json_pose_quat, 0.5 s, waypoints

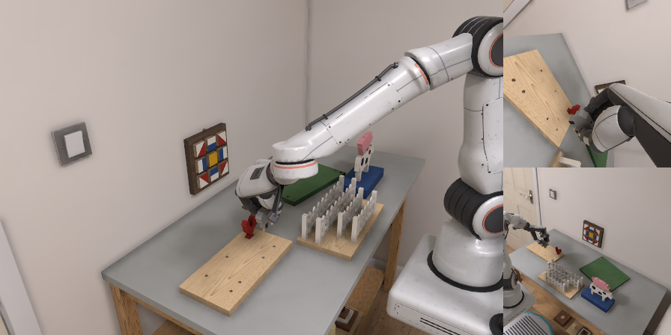R 508 199 928, 6 -54 -84, 100 9 1, 11, tips 22 52 175, 33 85 177, 9 85 177, -14 61 80, -31 59 72. Base. Camera -3 897 1453, 57 -71 -41, -79 -61 -4
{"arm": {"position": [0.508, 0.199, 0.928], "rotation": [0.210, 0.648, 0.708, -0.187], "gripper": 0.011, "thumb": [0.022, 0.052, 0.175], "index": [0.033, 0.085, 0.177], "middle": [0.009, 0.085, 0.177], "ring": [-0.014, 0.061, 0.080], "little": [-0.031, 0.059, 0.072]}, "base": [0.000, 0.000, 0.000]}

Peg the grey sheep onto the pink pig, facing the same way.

{"arm": {"position": [0.502, 0.016, 0.989], "rotation": [0.214, 0.648, 0.706, -0.189], "gripper": 0.000, "thumb": [0.026, 0.086, 0.161], "index": [0.030, 0.067, 0.170], "middle": [0.008, 0.067, 0.169], "ring": [-0.014, 0.061, 0.079], "little": [-0.030, 0.059, 0.073]}}
